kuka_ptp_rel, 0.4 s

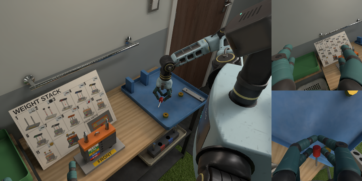R joints 66 97 -96 124 -105 64 28, 313 -401 89, 0 0 -100, -100 -3 0, 0, tips 19 -4 131, 19 9 130, -19 17 131, -19 -17 131. L joints 4 20 45 129 -89 83 -142, 443 321 417, 77 -63 -7, -62 -72 -32, 112, tips 19 66 131, 19 -66 131, -19 -66 131, -19 66 131. Torso joints 681. Base. Camera 190 451 871, 24 -71 -66, -94 -34 3

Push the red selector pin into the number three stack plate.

R: PTP_REL {A1 -1.57, A2 -7.82, A3 1.74, A4 5.04, A5 -4.32, A6 3.58, A7 -15.89}
